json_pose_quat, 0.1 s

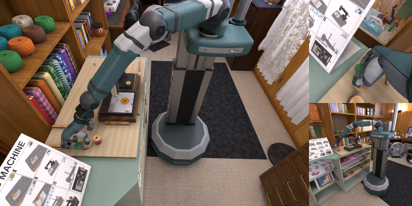R 548 -583 920, 27 13 -95, 23 -97 -7, 18, tips 16 23 107, 17 66 108, 6 44 68. Base. Camera 883 -262 1606, -66 0 -75, -2 100 2
{"arm": {"position": [0.548, -0.583, 0.920], "rotation": [0.050, -0.982, -0.110, -0.144], "gripper": 0.018, "thumb": [0.016, 0.023, 0.107], "index": [0.017, 0.066, 0.108], "middle": [0.006, 0.044, 0.068]}, "base": [0.000, 0.000, 0.000]}

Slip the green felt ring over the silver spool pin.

{"arm": {"position": [0.548, -0.583, 0.942], "rotation": [0.051, -0.982, -0.109, -0.143], "gripper": 0.015, "thumb": [0.016, 0.024, 0.106], "index": [0.018, 0.063, 0.107], "middle": [0.006, 0.044, 0.067]}}
